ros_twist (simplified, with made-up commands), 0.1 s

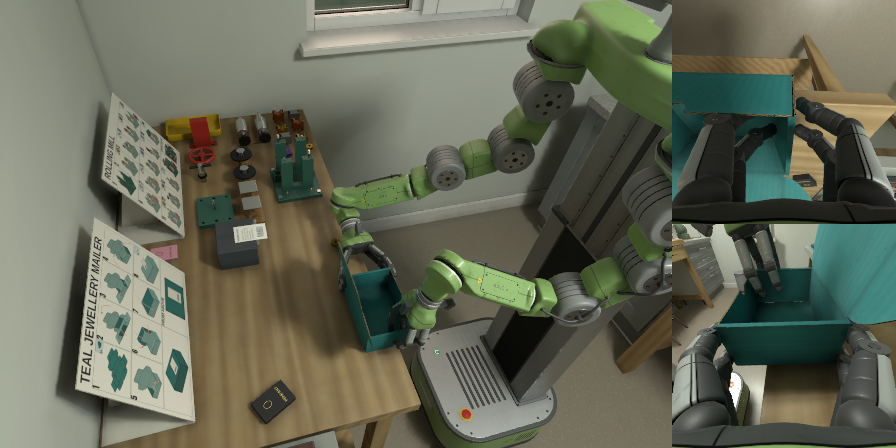R 509 -88 896, -1 96 -29, 100 1 1, 125, tips 18 -71 147, 18 70 147, -18 69 148, -18 -70 148. L 480 90 898, 27 -4 -96, 1 100 -3, 24, tips 18 19 147, 18 -21 147, -18 -16 147, -18 20 147. Base. Camera 822 594 1893, -21 -66 -72, -96 26 4

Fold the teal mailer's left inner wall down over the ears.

right_twist: {linear: {x: 0.000, y: 0.000, z: 0.000}, angular: {x: 0.00, y: 0.00, z: 0.00}}
right_gripper: {position: 0.110}
right_thumb: {thumb_x: 0.000, thumb_y: 0.000, thumb_z: 0.000}
right_index: {index_x: 0.000, index_y: 0.000, index_z: 0.000}
right_middle: {middle_x: 0.000, middle_y: 0.000, middle_z: 0.000}
right_ring: {ring_x: 0.000, ring_y: 0.000, ring_z: 0.000}
left_twist: {linear: {x: -0.002, y: 0.012, z: -0.001}, angular: {x: 0.00, y: 0.00, z: 0.00}}
left_gripper: {position: 0.000}
left_thumb: {thumb_x: 0.000, thumb_y: -0.111, thumb_z: -0.060}
left_index: {index_x: 0.000, index_y: 0.159, index_z: -0.090}
left_middle: {middle_x: 0.000, middle_y: 0.154, middle_z: -0.087}
left_ring: {ring_x: 0.000, ring_y: -0.165, ring_z: -0.079}
cmd_vel: {linear: {x: 0.000, y: 0.000}, angular: {z: 0.00}}
